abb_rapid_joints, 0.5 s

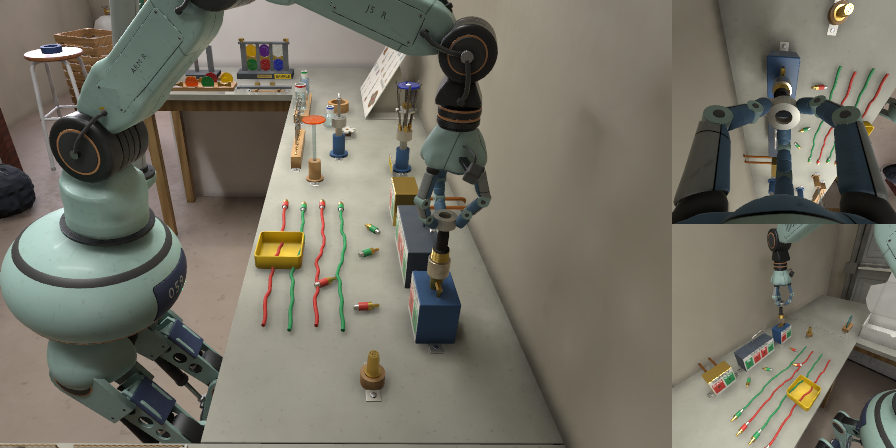R joints 8 29 73 1 69 -168, 559 -75 236, 0 0 -100, -94 34 0, 32, tips 0 -24 146, 21 12 146, -20 12 145. Torso joints 241. Camera 459 -748 618, -9 85 -52, 99 11 0
MoveAbsJ [7.8,28.8,72.8,1.5,69.1,-168.1], vmax, fine, tool0;
g_MoveTo 31.9;
Set_thumb [0.0,-24.4,146.0];
Set_index [20.9,12.2,146.0];
Set_middle [-20.1,11.8,145.1];
Set_torso [241.4];

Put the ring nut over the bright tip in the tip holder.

MoveAbsJ [18.4,22.6,84.6,3.5,64.0,-167.9], vmax, fine, tool0;
g_MoveTo 16.6;
Set_thumb [0.0,-5.9,137.5];
Set_index [-0.7,-2.8,132.5];
Set_middle [0.3,0.6,133.6];
